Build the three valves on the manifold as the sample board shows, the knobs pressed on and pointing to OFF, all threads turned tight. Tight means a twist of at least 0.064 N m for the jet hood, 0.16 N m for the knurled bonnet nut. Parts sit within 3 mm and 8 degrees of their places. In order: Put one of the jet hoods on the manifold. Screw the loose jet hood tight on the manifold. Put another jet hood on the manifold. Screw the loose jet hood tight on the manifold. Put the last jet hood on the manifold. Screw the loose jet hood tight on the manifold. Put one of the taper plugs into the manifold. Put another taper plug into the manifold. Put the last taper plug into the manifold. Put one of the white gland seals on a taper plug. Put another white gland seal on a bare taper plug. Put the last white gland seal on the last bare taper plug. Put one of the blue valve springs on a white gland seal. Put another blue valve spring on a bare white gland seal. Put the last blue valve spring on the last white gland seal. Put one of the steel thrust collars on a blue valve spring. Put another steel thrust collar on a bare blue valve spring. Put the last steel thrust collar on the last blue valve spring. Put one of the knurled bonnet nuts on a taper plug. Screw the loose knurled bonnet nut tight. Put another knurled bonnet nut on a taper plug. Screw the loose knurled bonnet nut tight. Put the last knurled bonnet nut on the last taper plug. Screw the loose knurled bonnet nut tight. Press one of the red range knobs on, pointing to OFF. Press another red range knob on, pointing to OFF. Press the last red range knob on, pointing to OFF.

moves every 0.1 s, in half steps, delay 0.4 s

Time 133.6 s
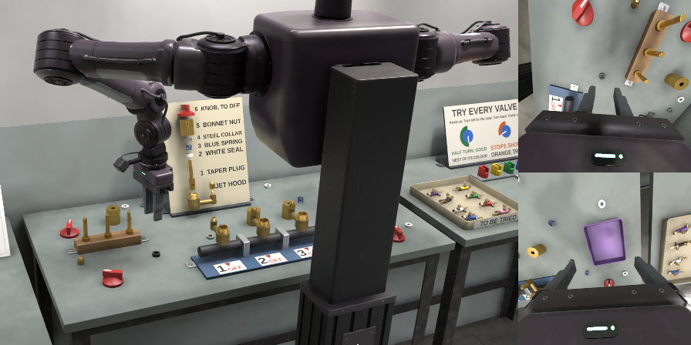C523 R591682712500600500594500534110e647588671 L448696629501600500436500577033e414587575

L420526468500466500500
L429526471500466500500
L438524476501466501500
L455522482500464500500
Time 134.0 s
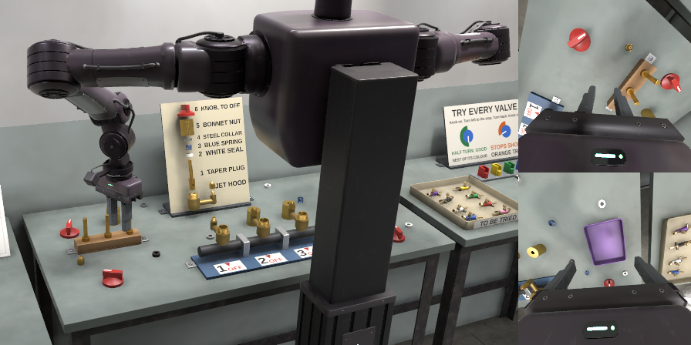C523 R591682712500600500594500534110e647588671 L430701621501600500418500557033e415589562

L472518488500466500500
L489510494501480501500
hold
hold
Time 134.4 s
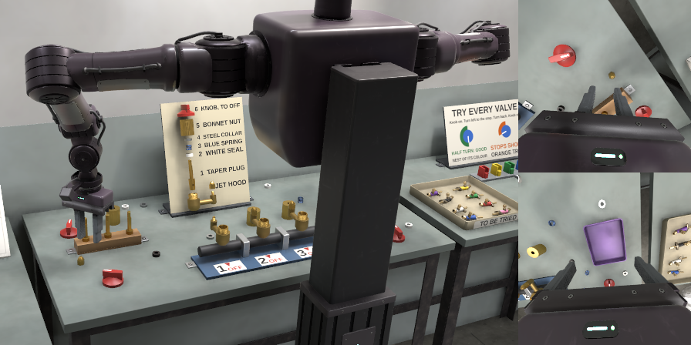C523 R591682712500600500594500534110e647588671 L414707615500600500406500534033e416590557

hold
hold
hold
hold
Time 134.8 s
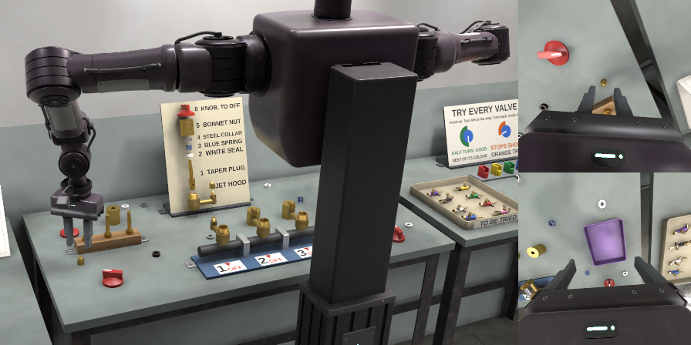C523 R591682712500600500594500534110e647588671 L410710614500600501402500518033e416591557

L503498500
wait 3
L501518499500490500500
L501536499499482499500
L501544499499480499500
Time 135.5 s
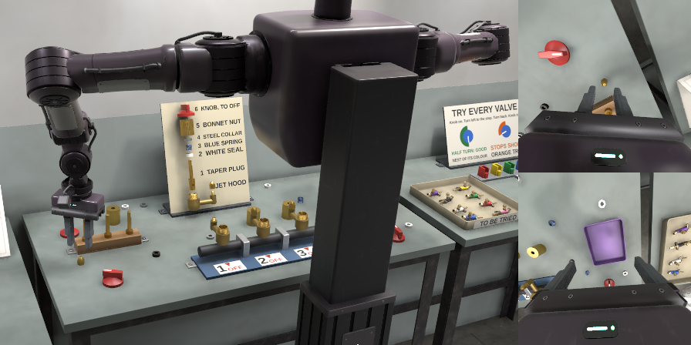C523 R591682712500600500594500534110e647588671 L410709614500600501402500518033e416591557

L500542500500480500500
L500532497501488501500
L500520497501496501500
L501508499
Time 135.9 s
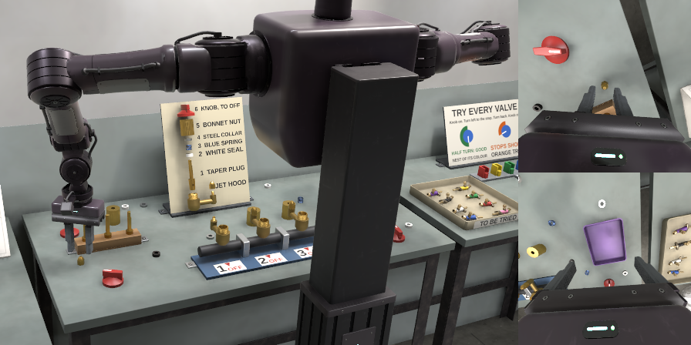C523 R591682712500600500594500534110e647588671 L410715614501600500400501510033e416592560

L501502499
hold
L501498499500500500479
hold
